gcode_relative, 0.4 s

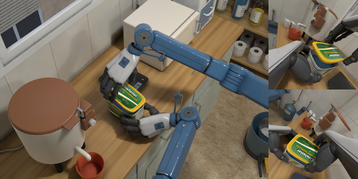R 848 -188 1056, 15 -2 -99, 9 100 0, 105, tips 22 8 177, 30 135 180, 6 134 178, -17 132 173, -39 133 153. L 781 -178 949, 89 -19 -41, -22 -98 -1, 92, tips 22 -10 177, 30 -124 178, 6 -122 178, -18 -117 173, -39 -119 156. Camera 250 523 2173, 38 -51 -77, -80 -59 0

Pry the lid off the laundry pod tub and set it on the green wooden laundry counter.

T1 G91 G1 X-2.3 Y-5.9 Z0.7 A0.0 B0.0 C0.0 S90.8
T2 G91 G1 X0.0 Y0.2 Z0.0 A0.0 B0.0 C0.0 S77.0
